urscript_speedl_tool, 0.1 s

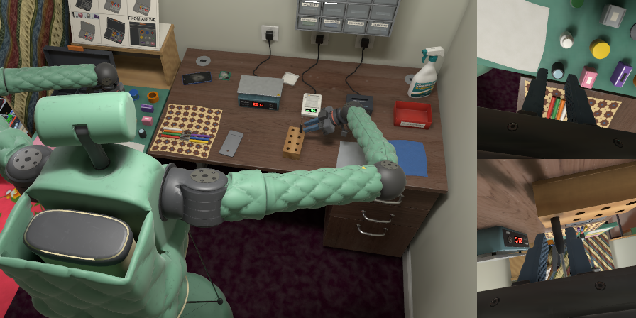R 221 1432 1197, -81 57 15, -18 0 -98, 23. L -558 1338 1233, 0 100 0, 18 0 98, 23. Base. Camera 1673, -4 81 59, 100 5 0

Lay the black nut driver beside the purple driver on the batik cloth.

speedl(in_tool([-0.007, 0.002, 0.048, 0.00, 0.00, 0.00]), a=5) # right
rq_move(202) # right
speedl(in_tool([0.000, 0.000, 0.000, 0.00, 0.00, 0.00]), a=5) # left
rq_move(202) # left
set_base([0.000, 0.000, 0.00])
